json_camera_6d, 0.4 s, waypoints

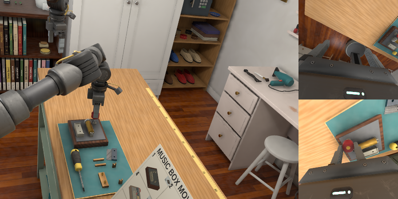R -237 58 1413, -20 84 51, 16 54 -83, 35. L -439 -256 1497, -20 84 51, 58 52 -63, 110. Base. Camera 910, 20 -84 -51
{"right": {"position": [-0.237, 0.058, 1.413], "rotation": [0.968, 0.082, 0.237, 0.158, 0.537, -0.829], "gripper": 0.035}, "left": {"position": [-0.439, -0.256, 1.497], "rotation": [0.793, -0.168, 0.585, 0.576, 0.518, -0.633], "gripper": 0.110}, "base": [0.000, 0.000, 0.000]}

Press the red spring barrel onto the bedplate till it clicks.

{"right": {"position": [-0.238, 0.064, 1.417], "rotation": [0.968, 0.081, 0.239, 0.159, 0.537, -0.828], "gripper": 0.000}, "left": {"position": [-0.439, -0.255, 1.496], "rotation": [0.793, -0.168, 0.585, 0.576, 0.518, -0.633], "gripper": 0.110}, "base": [0.000, 0.000, 0.000]}
